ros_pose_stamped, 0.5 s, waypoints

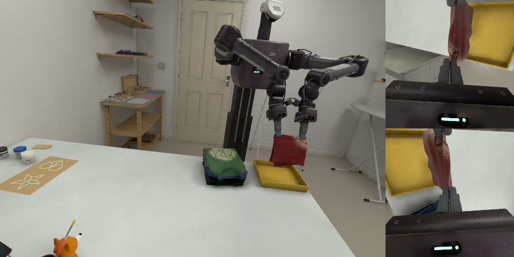R 491 -43 246, 46 0 -89, 87 -20 45, 3. L 514 61 247, 42 -19 -89, -87 20 -45, 3. Base. Camera 1272 -547 548, -93 13 -34, 11 99 7
right_pose: {position: {x: 0.4912, y: -0.0433, z: 0.2462}, orientation: {x: 0.753, y: 0.613, z: 0.187, w: 0.149}}
right_gripper: {position: 0.0027}
left_pose: {position: {x: 0.5142, y: 0.0610, z: 0.2467}, orientation: {x: -0.598, y: 0.766, z: -0.209, w: 0.111}}
left_gripper: {position: 0.0026}
base: {forward: 0.0000, left: 0.0000, turn_left: 0.000}

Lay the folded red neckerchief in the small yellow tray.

right_pose: {position: {x: 0.4949, y: -0.0464, z: 0.1254}, orientation: {x: 0.745, y: 0.615, z: 0.198, w: 0.167}}
right_gripper: {position: 0.0008}
left_pose: {position: {x: 0.5178, y: 0.0598, z: 0.1254}, orientation: {x: -0.596, y: 0.760, z: -0.224, w: 0.127}}
left_gripper: {position: 0.0000}
base: {forward: 0.0000, left: -0.0001, turn_left: 0.000}
